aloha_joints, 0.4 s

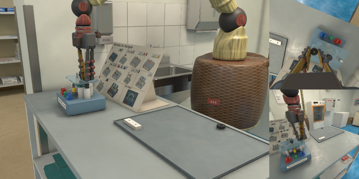R joints 35 38 22 63 0 56 -36, 629 -410 161, 0 0 -100, 3 -100 0, 27. Torso joints 313. Camera 1337 393 401, -76 -58 -28, -61 79 0
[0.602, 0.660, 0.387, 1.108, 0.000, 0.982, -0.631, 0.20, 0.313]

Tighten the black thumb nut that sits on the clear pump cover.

[0.603, 0.657, 0.389, 1.111, 0.002, 0.983, 0.305, 0.13, 0.313]
